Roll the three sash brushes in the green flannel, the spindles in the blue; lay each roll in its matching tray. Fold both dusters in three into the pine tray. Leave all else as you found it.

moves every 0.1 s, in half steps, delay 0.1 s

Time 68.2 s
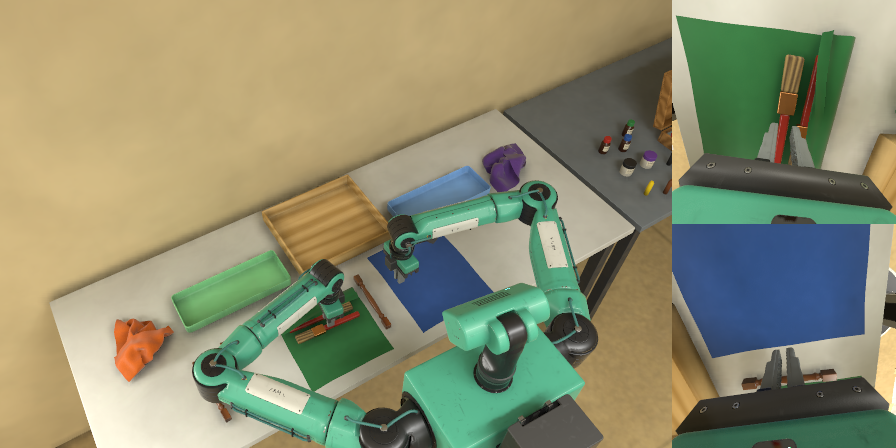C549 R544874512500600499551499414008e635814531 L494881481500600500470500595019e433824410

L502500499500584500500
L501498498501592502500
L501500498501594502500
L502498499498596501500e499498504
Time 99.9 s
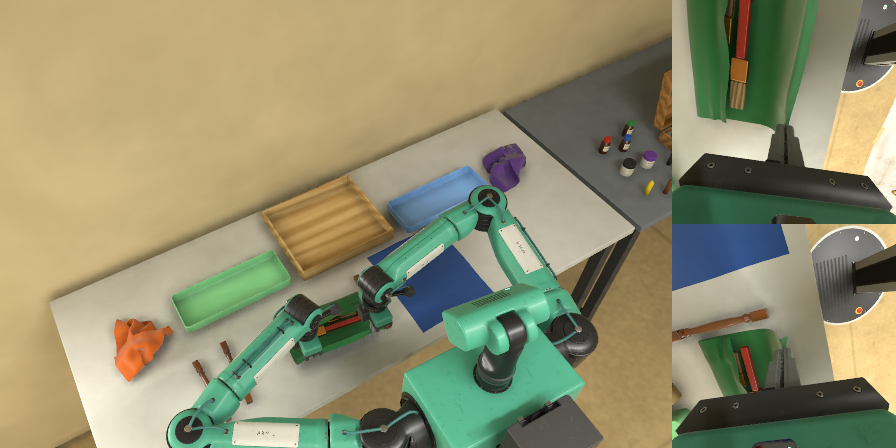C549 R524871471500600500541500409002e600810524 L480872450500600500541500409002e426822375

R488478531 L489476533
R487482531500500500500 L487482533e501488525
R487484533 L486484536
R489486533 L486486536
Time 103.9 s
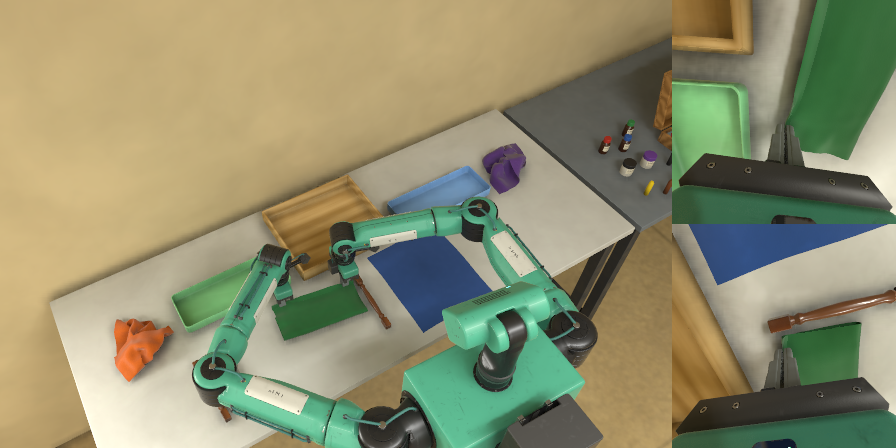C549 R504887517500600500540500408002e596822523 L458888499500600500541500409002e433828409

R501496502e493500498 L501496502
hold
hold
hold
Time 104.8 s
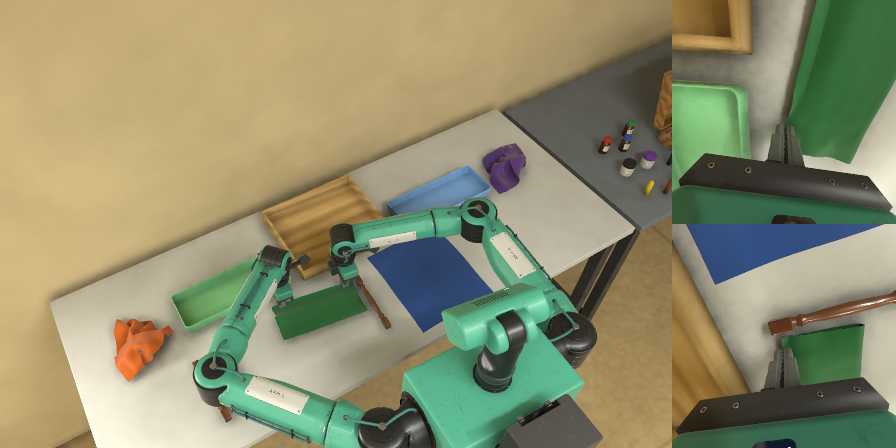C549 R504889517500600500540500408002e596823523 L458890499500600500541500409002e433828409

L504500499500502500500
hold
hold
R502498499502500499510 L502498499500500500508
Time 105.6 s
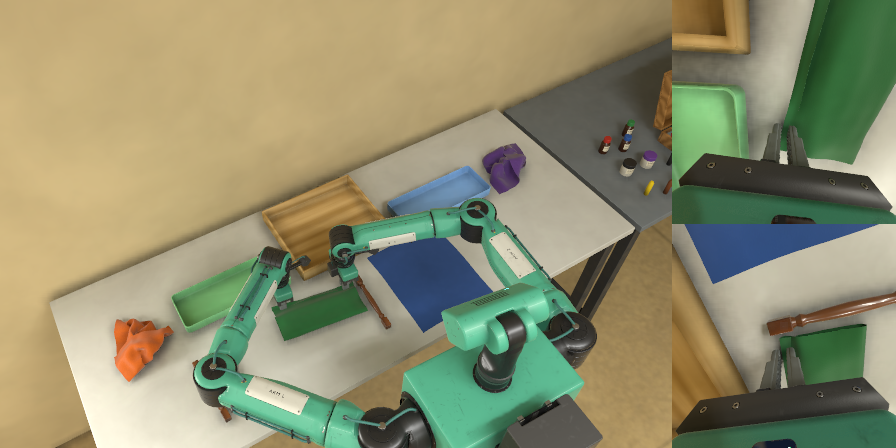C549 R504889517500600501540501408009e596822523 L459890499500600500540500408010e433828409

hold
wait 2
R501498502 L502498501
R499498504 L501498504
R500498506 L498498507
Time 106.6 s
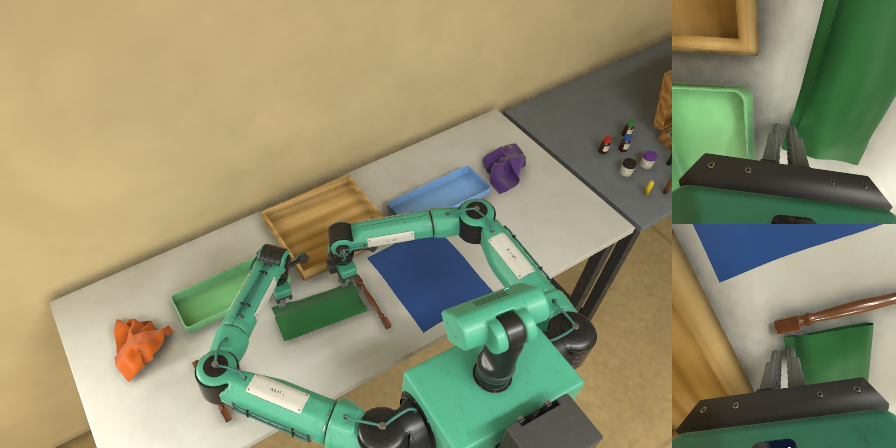C549 R502889520500600500540500408009e595823523 L457890502500600500541500409010e434828411

R499498511 L499498509
R500500508 L500496506
R499498504 L500498506
R501498502
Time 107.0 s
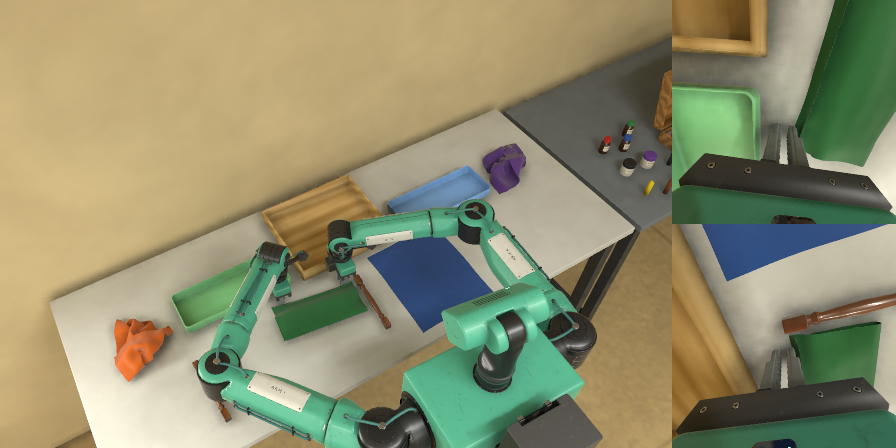C549 R502889521500600500540500408009e594823522 L457890504500600500541500409010e435829413

hold
hold
R504482501 L504484499
R507466502500498500503 L506470498500500500506
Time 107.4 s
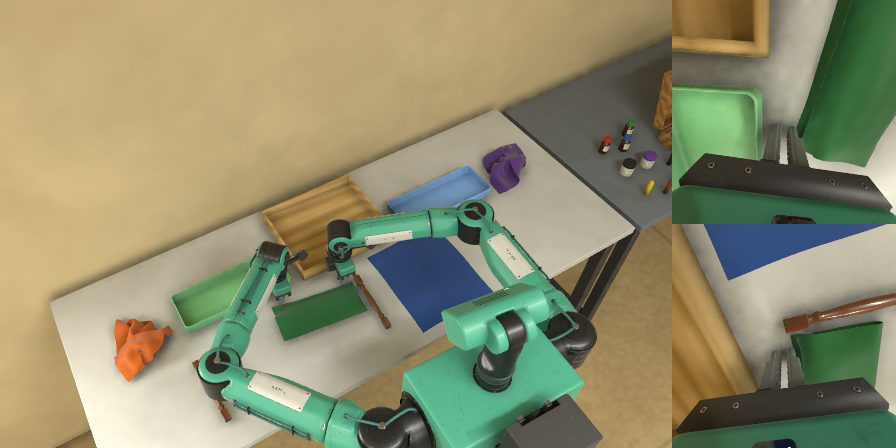C549 R502887522500600500540500409009e595823522 L457888504500600500541500409010e435828413

R519452500500494500500 L515458495
R534450500500488500506 L527458492500500500515
R551464501500478500500 L541466485
R565480501500468500504 L552480480500500500514
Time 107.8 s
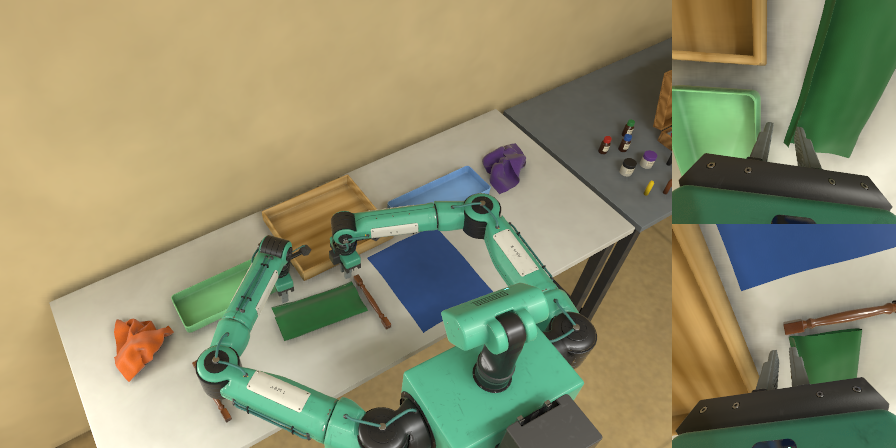C549 R510879522500600500551500414020e601818525 L463881502500600500541500409041e435825413

R573490501498464501500 L558490478
R575490500498464501504 L560492477500502500515e501492504
R575492500499464498500 L559492476
R573490501499464498504 L559490476499500498515
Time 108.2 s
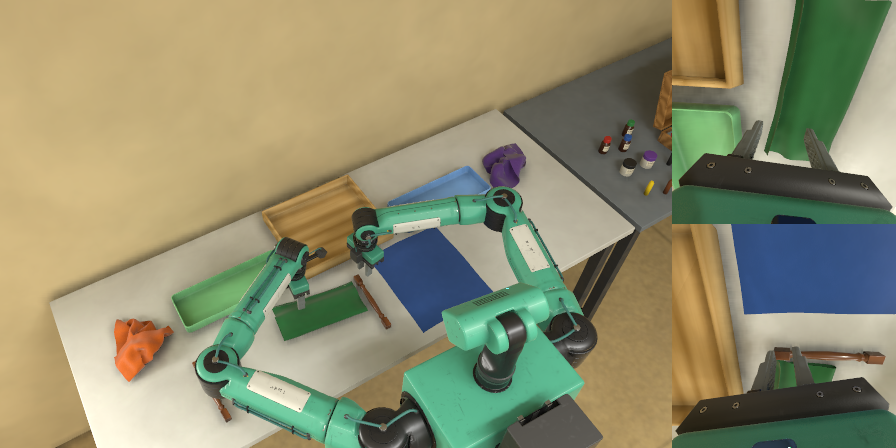C549 R523877523500600500570500429024e616817529 L473880498499600500540501408061e435824413

R573490501500466500500 L558490476
R573490501498466501504 L558492476500500500512
R573490499498464499500 L556498477
R569490500499466498500 L552504478
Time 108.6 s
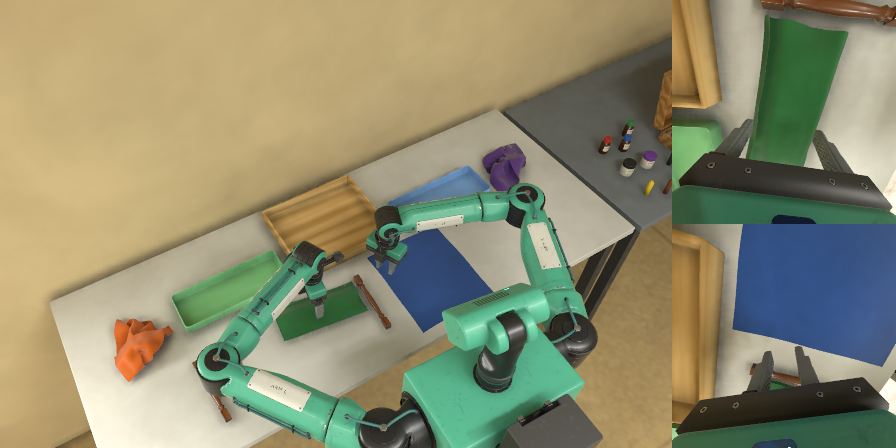C549 R540875523500600500588500452032e631816531 L487879492500600500540501408088e435824414

R556492500500472500500 L537514484
R542496500500480500500 L521520494
R523498499499490498500 L510516497
R508498498499496498503
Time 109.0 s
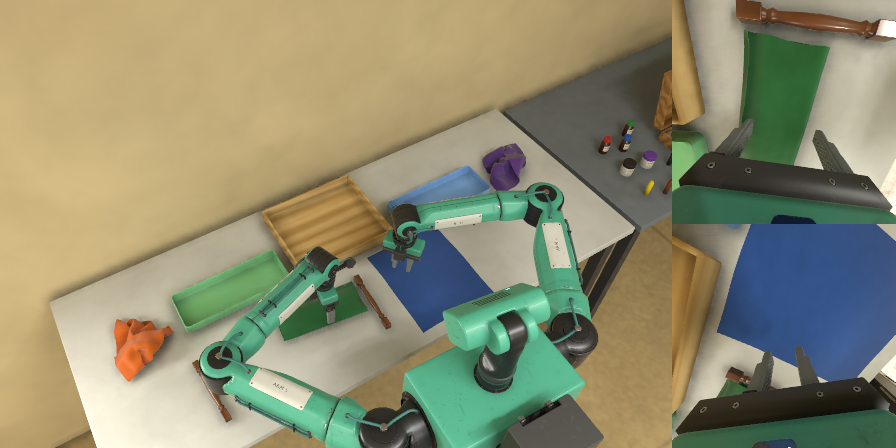C549 R547875523500600500593500463032e640816531 L491883491500600500540500408088e436826415

hold
hold
L501498498500502500500
hold
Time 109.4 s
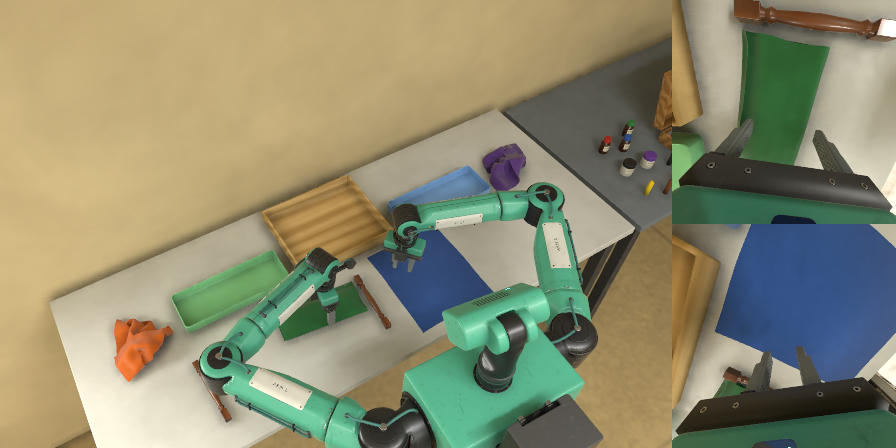C549 R547875523500600500593500464035e640816531 L491883491500600500539500408088e436826415

hold
hold
hold
L499498498
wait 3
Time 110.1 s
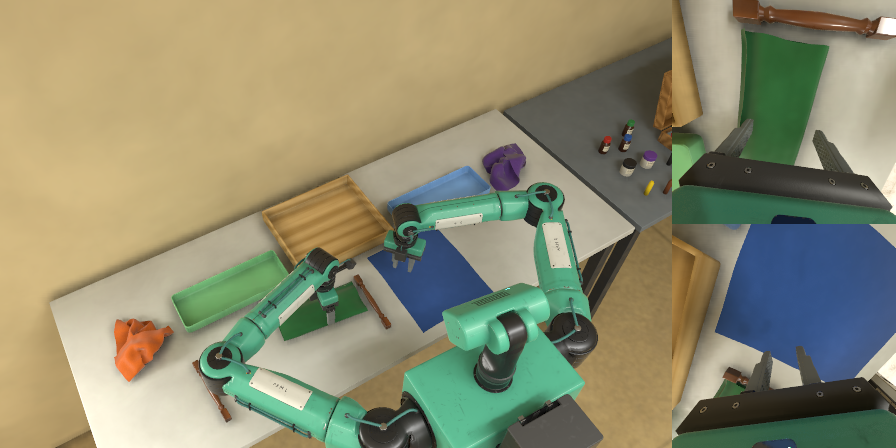C549 R547875523500600500593500464035e640816531 L490883491500600500539500408088e436826415

L501510498500500500497
L503518497
L503514497
L501504498
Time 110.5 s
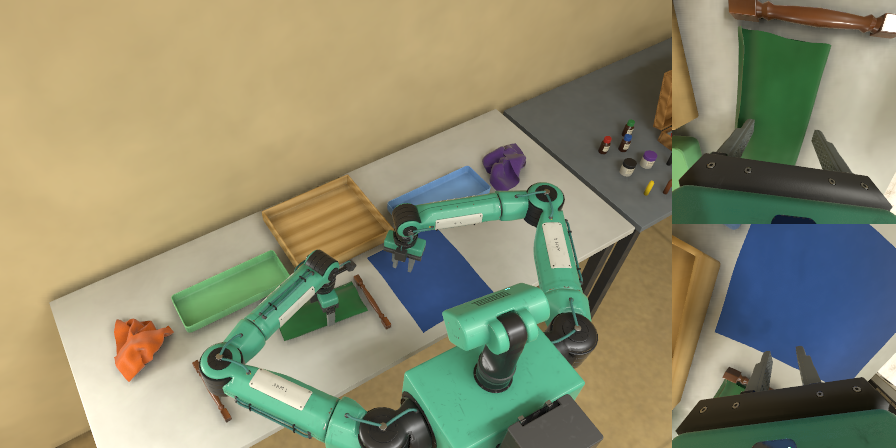C549 R547875523500600500593500464035e640816531 L491885491500600500539500408085e436828415

hold
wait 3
L501500498
L501502498
L502504499
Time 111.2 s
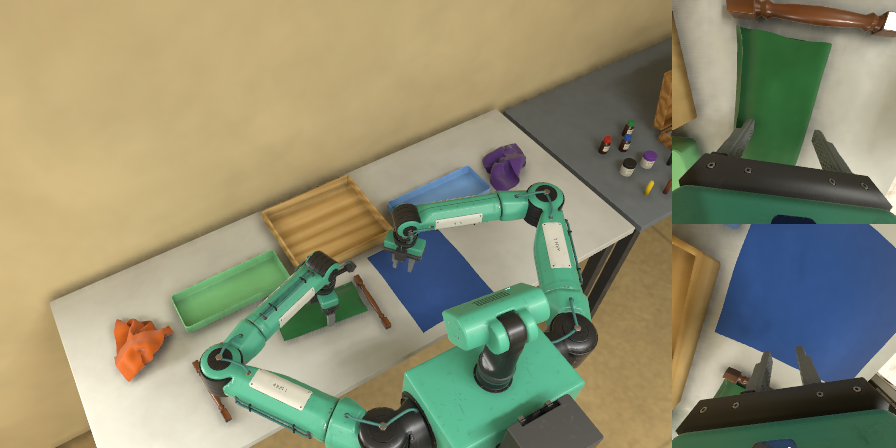C549 R547875523500600500593500464035e640816531 L491886491500600500539500408085e436828415

L502506499
L502506499
L501506498
L501506498
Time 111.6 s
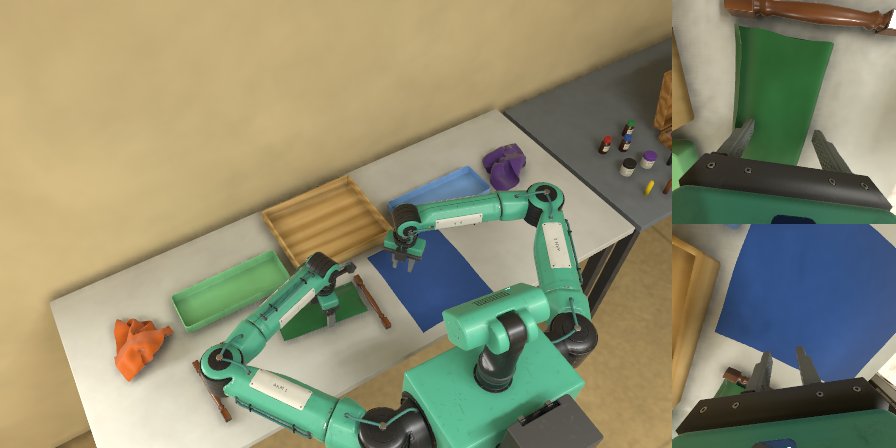C549 R547875523500600500593500464035e640816531 L491887491500600500539500408085e436829415

L501506498
L501506498
L501498498
hold
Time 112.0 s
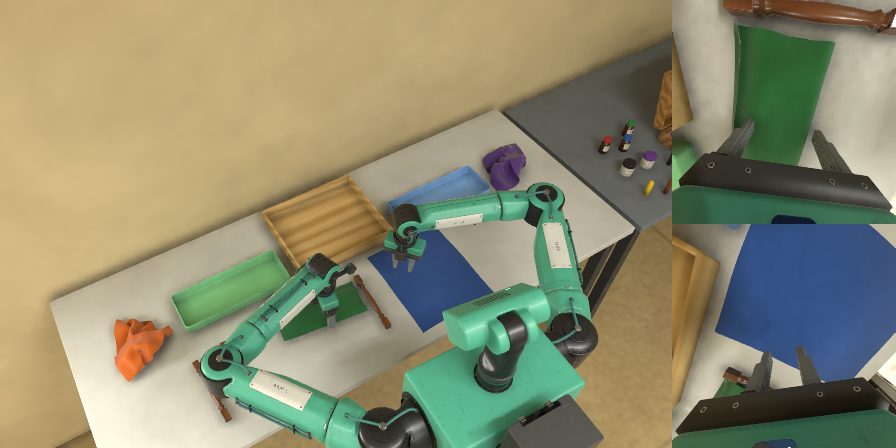C549 R547875523500600500593500464035e640816531 L491888491500600501539501408085e436829415

hold
hold
hold
hold
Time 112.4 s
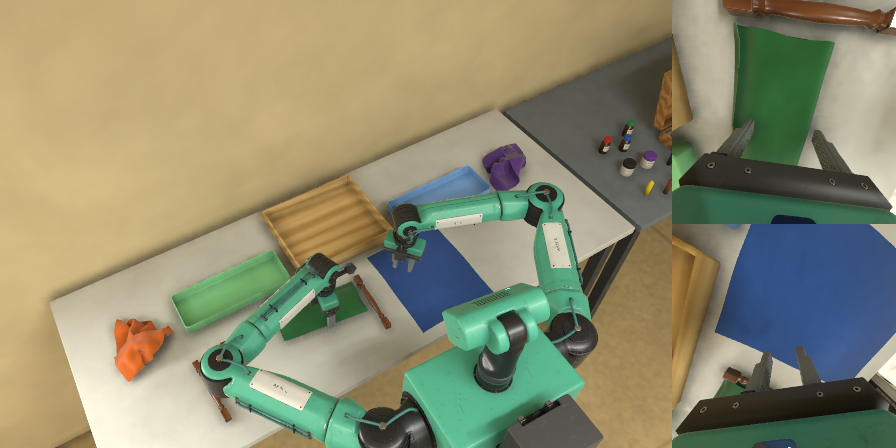C549 R547875523500600500593500464035e640816531 L491888491500600500539500408085e436829415

L500494500
L500488500500500500513
L499488504
L498492507
hold
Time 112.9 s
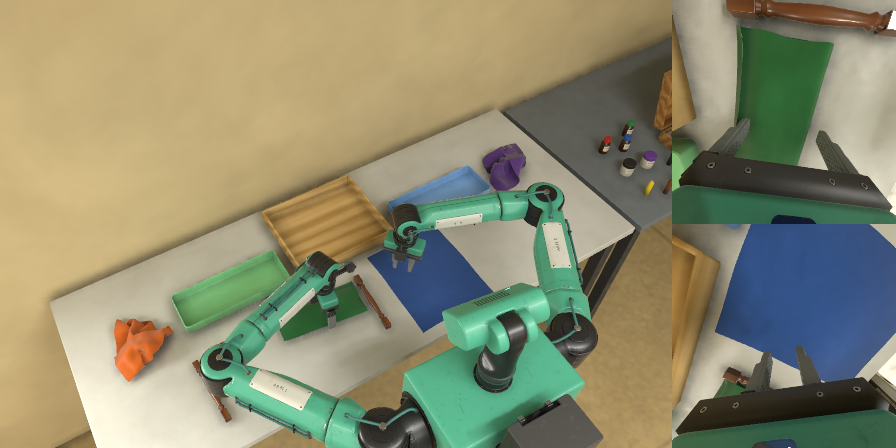C549 R547875523500600500593500464035e640816531 L490886491500600500539500408098e436828416

L501498502
hold
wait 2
L501500498
L501504498
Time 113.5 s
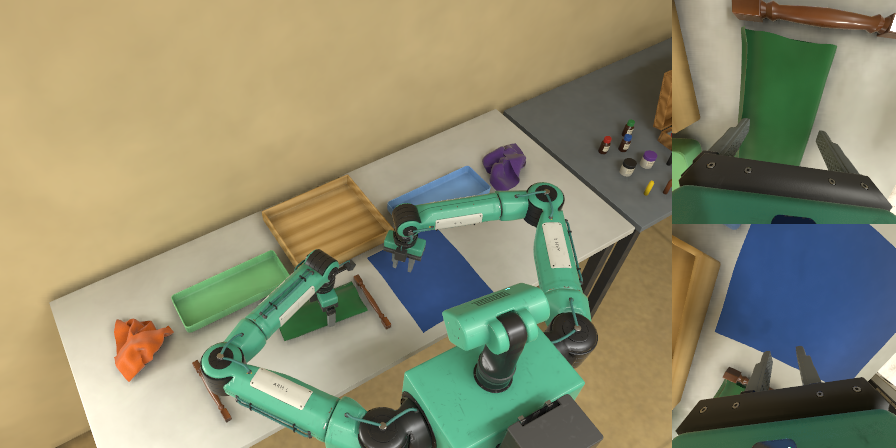C549 R547875523500600500593500464035e640816531 L490886492500600500539500408098e436828416

L501506498
L499506498
L500504500
L502504499
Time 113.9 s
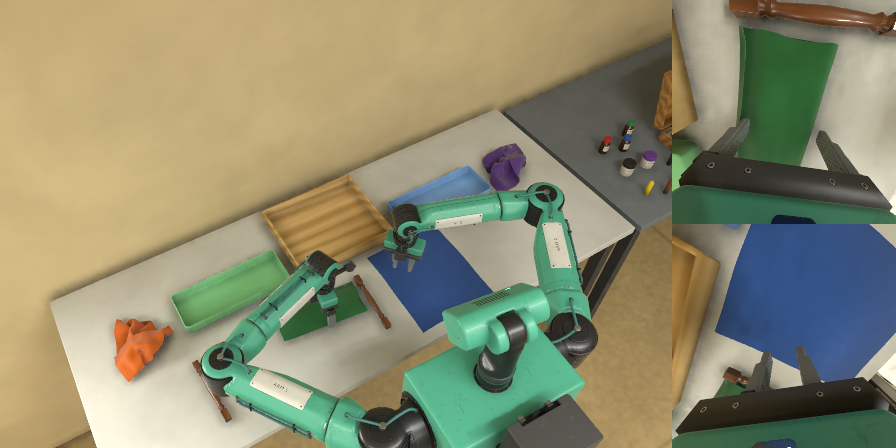C549 R547875523500600500593500464035e640816531 L490887492500600500539500408098e436829416

L502504499
L501504498
L501504498
L501506498
